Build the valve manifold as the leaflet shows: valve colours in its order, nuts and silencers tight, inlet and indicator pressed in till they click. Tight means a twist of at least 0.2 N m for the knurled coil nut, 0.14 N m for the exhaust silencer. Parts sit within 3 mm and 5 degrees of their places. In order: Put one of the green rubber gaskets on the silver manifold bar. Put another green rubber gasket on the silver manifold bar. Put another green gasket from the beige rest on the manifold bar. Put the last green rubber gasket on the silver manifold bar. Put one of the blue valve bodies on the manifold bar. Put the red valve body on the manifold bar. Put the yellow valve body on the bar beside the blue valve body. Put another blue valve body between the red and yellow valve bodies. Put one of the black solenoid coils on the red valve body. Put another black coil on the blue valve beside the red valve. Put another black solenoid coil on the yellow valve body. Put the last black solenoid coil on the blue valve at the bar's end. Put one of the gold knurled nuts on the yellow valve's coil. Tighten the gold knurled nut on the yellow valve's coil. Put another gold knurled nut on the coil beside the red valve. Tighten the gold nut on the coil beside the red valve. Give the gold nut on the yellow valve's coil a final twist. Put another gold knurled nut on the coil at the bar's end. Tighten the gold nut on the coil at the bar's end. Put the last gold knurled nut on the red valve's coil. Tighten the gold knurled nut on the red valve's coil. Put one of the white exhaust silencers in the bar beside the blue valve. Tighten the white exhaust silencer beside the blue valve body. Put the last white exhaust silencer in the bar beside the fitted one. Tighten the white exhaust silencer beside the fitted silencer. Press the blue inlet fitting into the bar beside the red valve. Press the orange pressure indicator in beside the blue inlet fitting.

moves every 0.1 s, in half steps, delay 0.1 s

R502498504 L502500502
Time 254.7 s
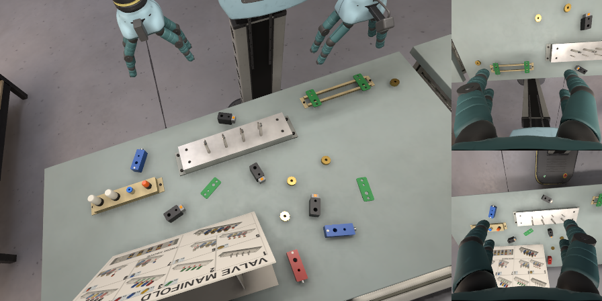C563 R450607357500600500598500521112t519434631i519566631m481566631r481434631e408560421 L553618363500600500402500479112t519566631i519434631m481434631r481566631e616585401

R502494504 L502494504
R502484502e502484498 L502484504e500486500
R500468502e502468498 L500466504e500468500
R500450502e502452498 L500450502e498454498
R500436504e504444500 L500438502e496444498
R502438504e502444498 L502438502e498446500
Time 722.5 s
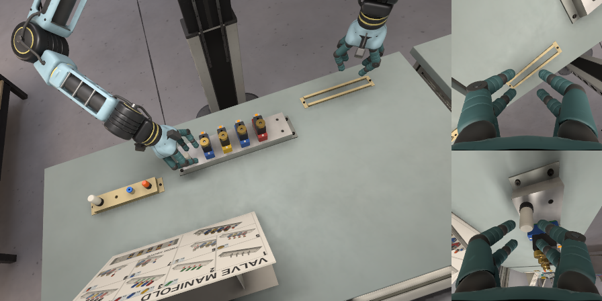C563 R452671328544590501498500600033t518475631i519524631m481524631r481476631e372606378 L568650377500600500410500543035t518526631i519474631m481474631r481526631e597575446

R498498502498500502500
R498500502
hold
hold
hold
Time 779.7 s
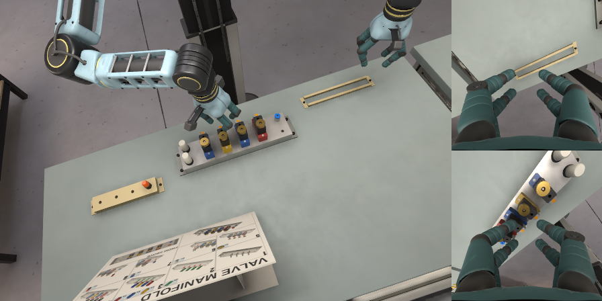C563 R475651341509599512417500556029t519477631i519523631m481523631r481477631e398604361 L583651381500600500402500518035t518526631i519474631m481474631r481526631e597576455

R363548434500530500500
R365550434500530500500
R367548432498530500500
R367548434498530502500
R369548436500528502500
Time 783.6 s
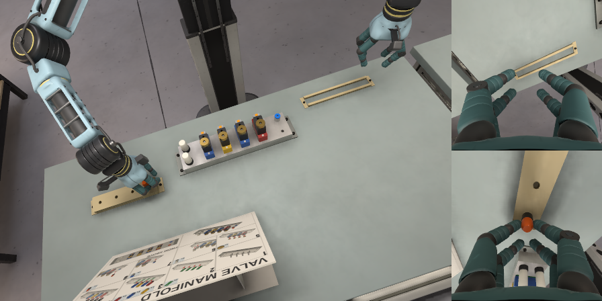C563 R420680313513599507448501585015t518485631i519517631m481511631r481488631e375604373 L583651381500600500402500518035t518526631i519474631m481474631r481526631e597576455

Rt500514495i500479491m500484492r500515493
R498496502
R498488502
R498474502i500479491
R500456502
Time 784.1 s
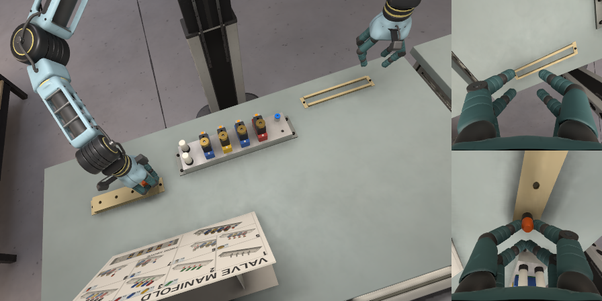C563 R420680313513599507448501585012t519487631i519515631m481504628r481493629e375604373 L583651381500600500402500518035t518526631i519474631m481474631r481526631e597576455

R502432502
R508412504500504500500
R533410513500510500500
R563420523502518500500
R602440536502528500500
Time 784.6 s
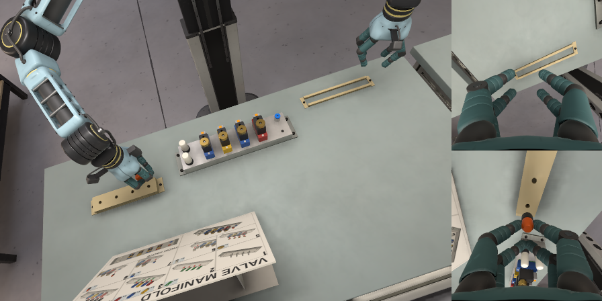C563 R422666314513599506450501586012t519487631i519515631m481504628r481493629e372599373 L583650381500600500402500518035t518526631i519474631m481474631r481526631e597576455

R632454544502536500500
R648462549502542500500
R654466551502544500500
R653466553500544498500
R652466551500544498500
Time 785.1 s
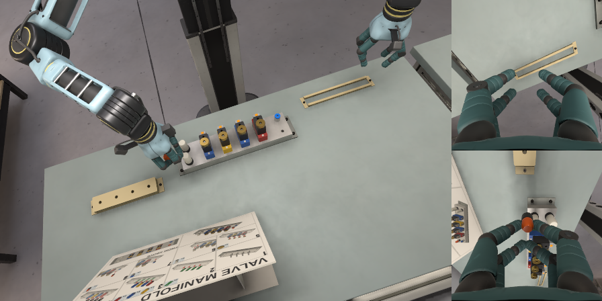C563 R448655322513599504473500596012t519487631i519515631m481504628r481493629e380601368 L583651381500600500402500518035t518526631i519474631m481474631r481526631e597576454

R652466551500544498500
R652468551500544498500
R653472553500544498500
R652480551500546498500
R650498551500546498500
